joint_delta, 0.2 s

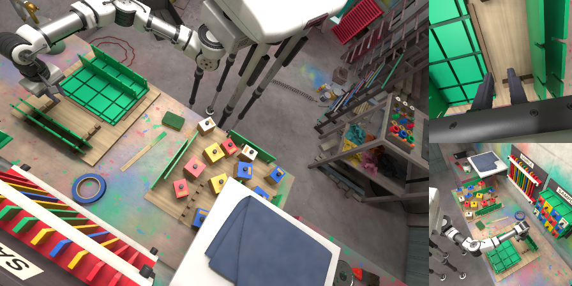R joints 49 108 -91 70 -73 96 -91, 836 -132 1023, -1 0 -100, 92 38 -1, 23. Torso joints 613. Base. Camera 748 466 1753, -38 -16 -91, -78 59 22

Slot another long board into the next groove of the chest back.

R401487479361481510452500 B500500500
